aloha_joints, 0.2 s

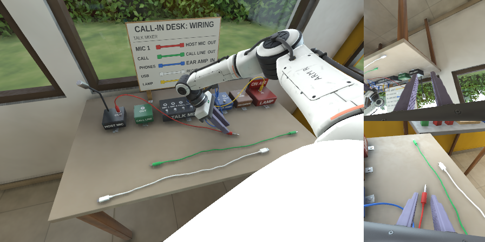R joints 93 38 -130 72 96 -100 -12, 399 -440 39, -52 -48 -70, -68 73 0, 32. L joints -47 63 53 121 108 -56 -41, 418 358 194, 61 -55 -57, 67 74 0, 32. Torso joints 341. Base. Head -33 46. Camera 138 -44 531, 58 -38 -72, -54 -84 0
[-0.821, 1.102, 0.917, 2.110, 1.891, -0.971, -0.708, 0.25, 1.627, 0.659, -2.261, 1.259, 1.676, -1.740, -0.210, 0.25, 0.341, 0.000, 0.000, 0.000, -0.576, 0.805]

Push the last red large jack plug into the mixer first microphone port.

[-0.821, 1.101, 0.917, 2.110, 1.891, -0.971, -0.708, 0.25, 1.597, 0.668, -2.264, 1.258, 1.658, -1.711, -0.204, 0.18, 0.341, 0.000, 0.000, 0.000, -0.574, 0.804]
